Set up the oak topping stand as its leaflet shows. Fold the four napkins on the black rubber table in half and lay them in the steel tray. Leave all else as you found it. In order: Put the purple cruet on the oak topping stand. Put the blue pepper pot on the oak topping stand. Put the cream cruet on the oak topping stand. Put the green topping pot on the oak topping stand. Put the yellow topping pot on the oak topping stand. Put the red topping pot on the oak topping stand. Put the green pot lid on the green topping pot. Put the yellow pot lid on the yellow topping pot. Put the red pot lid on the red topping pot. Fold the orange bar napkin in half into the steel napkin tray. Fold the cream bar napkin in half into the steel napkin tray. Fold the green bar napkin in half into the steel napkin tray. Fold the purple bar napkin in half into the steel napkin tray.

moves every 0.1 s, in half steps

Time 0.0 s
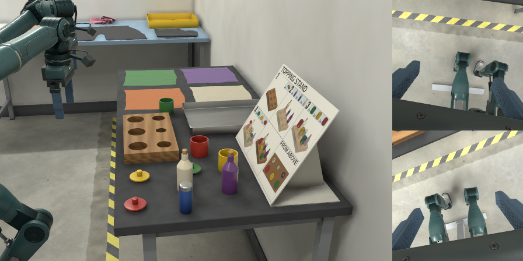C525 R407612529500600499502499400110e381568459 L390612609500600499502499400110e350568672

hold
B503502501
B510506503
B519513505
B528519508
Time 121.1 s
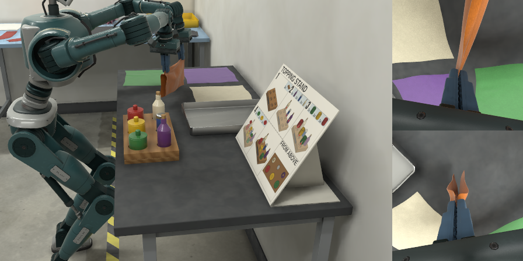C525 R470628673503600509406500533002e450570595 L486628720516598508407512534002e424577769

R519496523506530497500 L569496502505532487500
R520496525506532497500 L571496500505534487500
R521496526507532496500 L569498499502534487500
R520496528507532496500 L565498497501534486500
R521496529504530496500 L562496497501534486500e511502482
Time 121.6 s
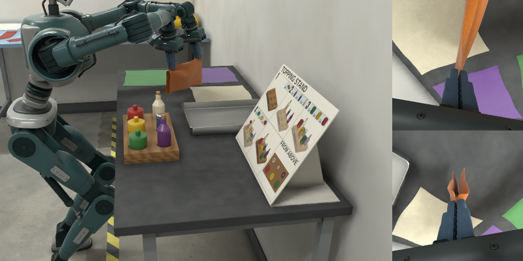C525 R475627680509599514420499559002e450569600 L504628720529596504424521561002e428580763

R521496529504530496500 L561498496502532487500e512504478
R521498529504528496500 L557498494502530487500
R521498526504528496500 L554500494499530487500
R521498526504526496500 L548498494498528489500
R520498525503524494500 L544498495499524490500
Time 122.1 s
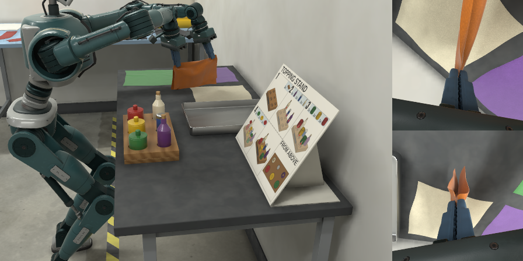C525 R481626688517598514438499578002e451568608 L519627719539592495446527580002e432583757

R517498522503520494500 L539498492499522490500
R516498521502518496500 L534498493498520491500
R513500518503514497500 L527500494499518493500
R512500513501512499500 L521500497500514494500
R508500509501510499500 L516500496499508496500
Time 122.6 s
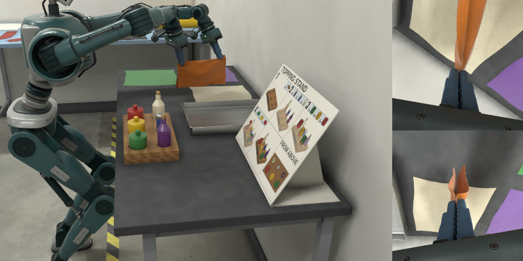C525 R485626693522597513451499587002e451567614 L528627717543589487463531588002e434586752

R504500507 L510500496497504497500
L504500499499502499500
hold
hold
hold
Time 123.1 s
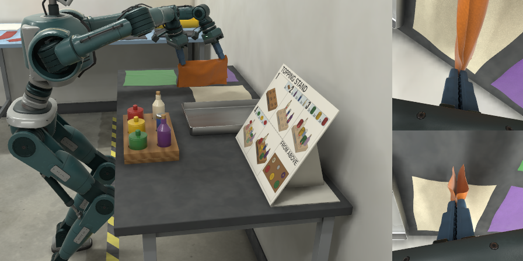C525 R486626694523597513453499588002e451567615 L529627717544589485465532588002e435586751

hold
B501498498
B503494492
B507487483
B511480474
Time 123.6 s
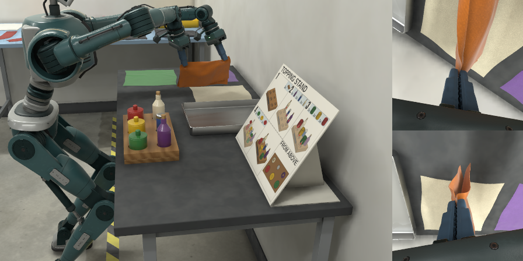C525 R489626686523597512456500590002e451567611 L533626708544588484468532589002e438586747

B514474466
B515470460
B517467456
B518465454
B518465453
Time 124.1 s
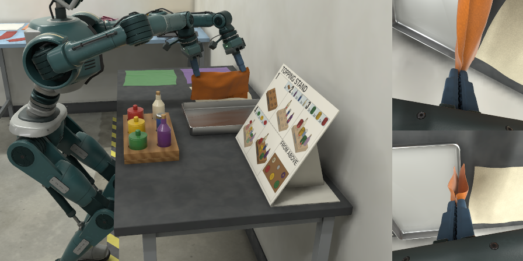C525 R501626649525597508470499595002e452567582 L548627664540589477483532593002e460586719

B517466454
B516468458
B515472463
B512478470
B509484478
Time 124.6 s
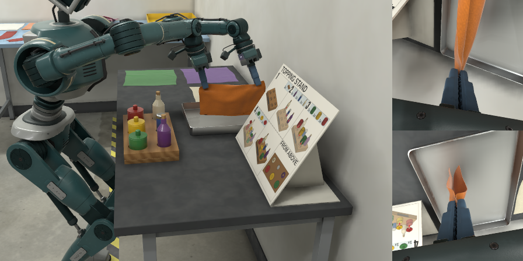C525 R507626615525597505484499599002e448567554 L555627623537589472496532595002e476586688

B505491487
hold
hold
hold
hold
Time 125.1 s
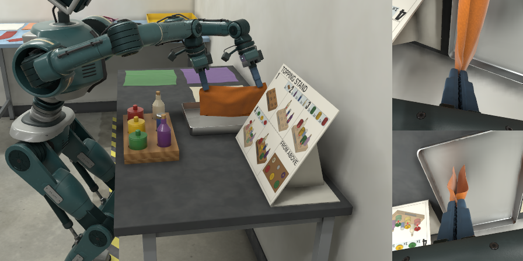C525 R507626612526597504485499599002e447567550 L555626620537589471497532595002e478586683

R500500497500502500500
hold
hold
hold
hold
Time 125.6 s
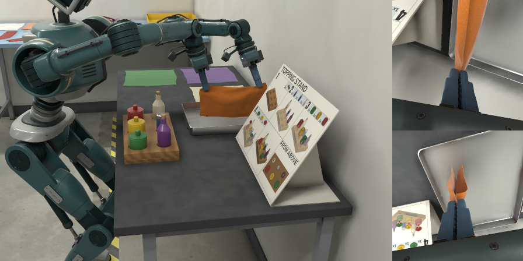C525 R507626612526597504486499599002e447567550 L555627619536589471497532595002e478586683

hold
hold
hold
hold
hold
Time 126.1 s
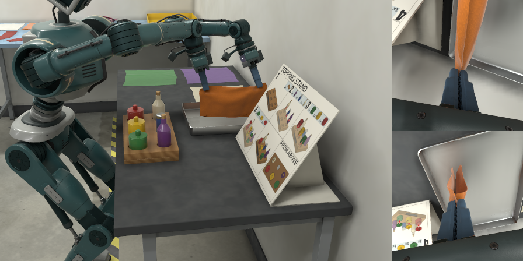C525 R507626612526597504486499599002e447567550 L555627619536589471497532595002e478586683

hold
hold
hold
hold
hold
